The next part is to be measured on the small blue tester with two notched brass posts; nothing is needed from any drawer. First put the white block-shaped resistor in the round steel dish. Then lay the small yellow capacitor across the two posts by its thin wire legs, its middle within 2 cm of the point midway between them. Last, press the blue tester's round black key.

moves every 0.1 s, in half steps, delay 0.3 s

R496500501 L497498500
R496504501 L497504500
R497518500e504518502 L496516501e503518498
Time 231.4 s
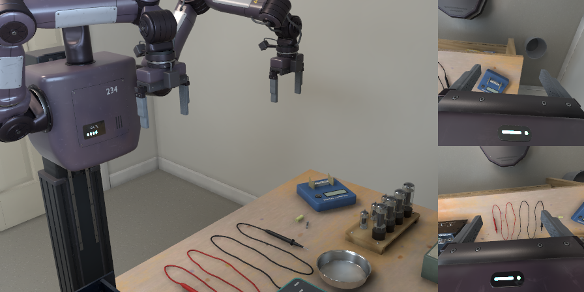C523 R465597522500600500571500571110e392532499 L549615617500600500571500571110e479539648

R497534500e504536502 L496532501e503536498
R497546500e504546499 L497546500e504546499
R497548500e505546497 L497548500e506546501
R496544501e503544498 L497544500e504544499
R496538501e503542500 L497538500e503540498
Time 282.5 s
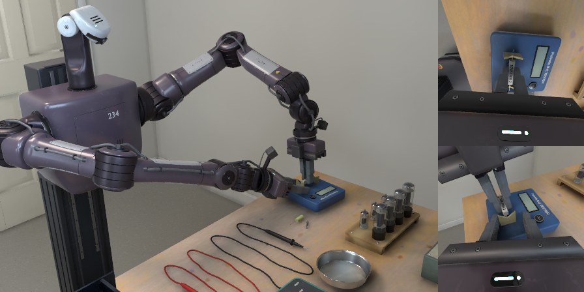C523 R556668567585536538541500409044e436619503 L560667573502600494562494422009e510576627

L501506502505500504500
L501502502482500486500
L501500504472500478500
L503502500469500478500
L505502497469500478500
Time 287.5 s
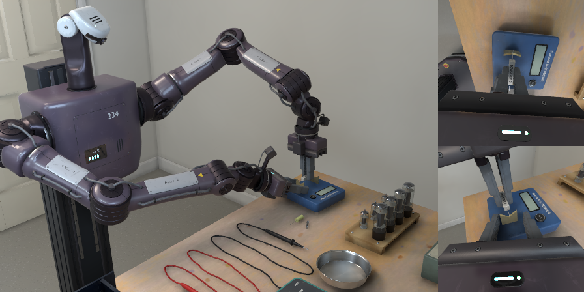C523 R555668568585537538541500409044e430644505 L560664573505600494562492422009e509576631

R426458469e464504440 L502466496481500474500
R414450466e455506436 L498466494479500471500
R410458463e450508440 L498466494479500471500
R412464459 L503468493479500471500
R414470458 L505472494479498471500
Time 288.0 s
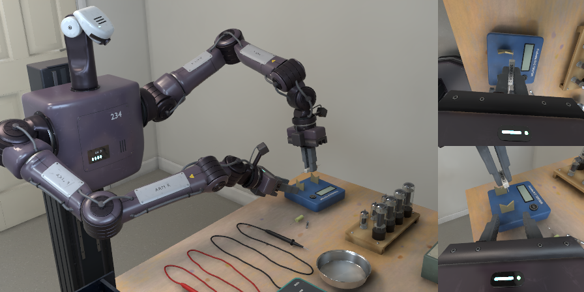C523 R543663561582543537541500409044e421647492 L562656572520596482559473424009e504581647

R414474458 L507472495479498471500e496608547
R412476459 L501470492480500472500
R416478462 L497470490480500472500e509666496
R421478461 L499472491481500474500e500654486
R418478460 L501474494481500474500e484616487
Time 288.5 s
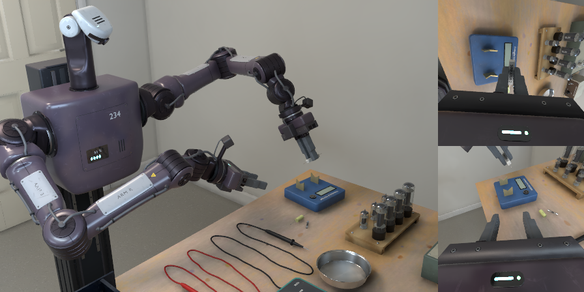C523 R519654550582544537541500409044e404648477 L564647570546581464548443433009e502608661

R412476459 L501468494480500472500e472590495
R409476459 L498464494479498471500e463576504
R411476458 L498464494479498471500e457568509
R411476458 L500466493478500469500e450574499
R412476459 L501466494479500471500
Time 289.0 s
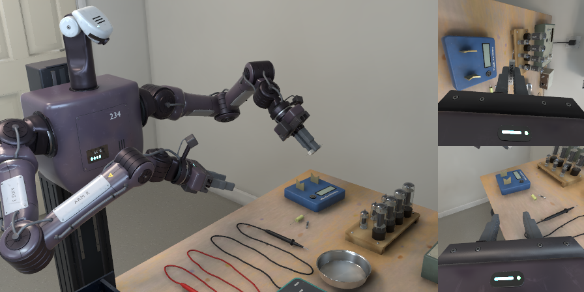C523 R497648539582544537541500409044e384647467 L564638567564558450530421446009e497640659

R413476461 L499478498487498482500
R416478462 L497490500495500493500
R439486473
R465492488500498500500e459490505
R480490500500496500500e502550520
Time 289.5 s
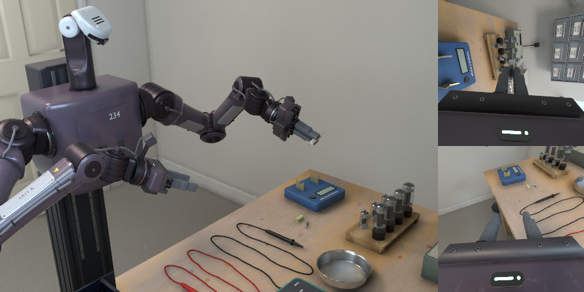C523 R473642527582544537541500409044e357639462 L565630566575534443511409460009e487654658

R481492494e535612549
R480492492499500498500e569642576
R479496488500502500500e585630592
R485500489501504502500e557574563
Re521522522
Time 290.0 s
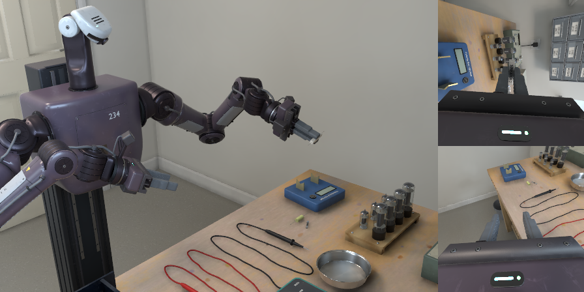C523 R465640524581544538543500410044e359658472 L565630566574534443511409460009e487654658

hold
hold
hold
hold
L496498501
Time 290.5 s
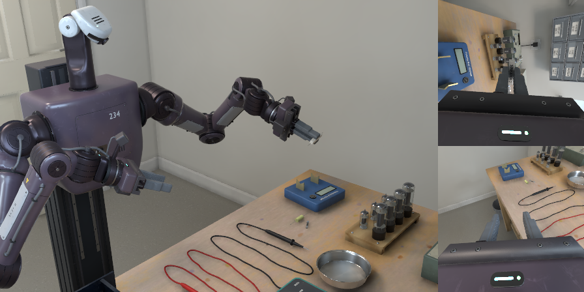C523 R462640522582544537541500409044e366667480 L565630566574534443511409460009e487654658

R497500502 L494496502
hold
hold
hold
Le501508492
Le502530469
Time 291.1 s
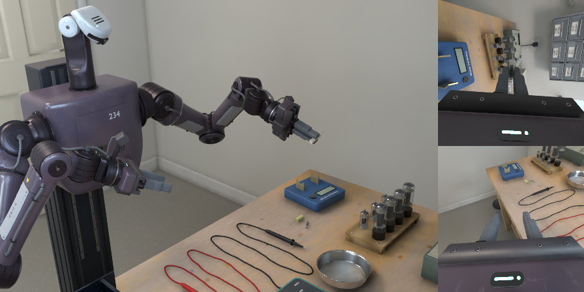C523 R462640522582544537541500409044e366667480 L564630566574534443511409460009e487654658

Le506544449
Le506548439
R497498500 Le505544435
Le506540429
Le505536425
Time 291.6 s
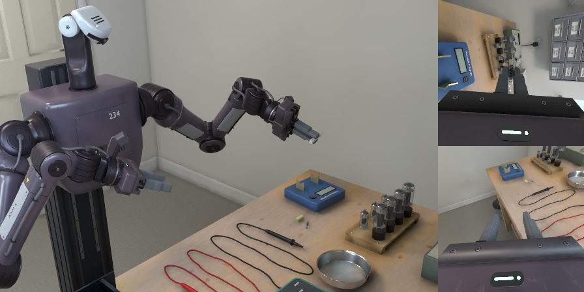C523 R463640522582544537541500409044e366667480 L564630566575534443511409460009e488663648

Le504530423
Le503518446
hold
hold
L495504459506498508500e536462530
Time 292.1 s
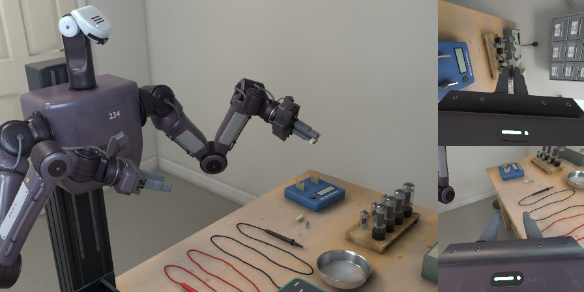C523 R463640522582544537541500409044e366667480 L564630566574534443511409460009e489671629

L495510417510498517500e576412554
L499516410514498520500e588388541
L498518415513498518500e579398498
L496514422512498516500e568408471
L496510429510498515500e558408468
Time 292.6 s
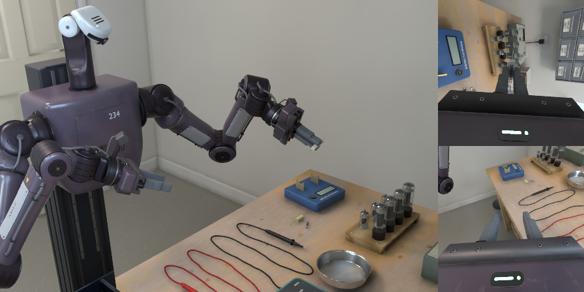C523 R463640522582544537541500409044e366667480 L564633552571545446520414454009e502656636

L496508436510498515500e549410465
L496510436509500516500e539414458
L497510431509498516500e533418447
L498510428510498515500e526422433
L496512419513498518500e519426413
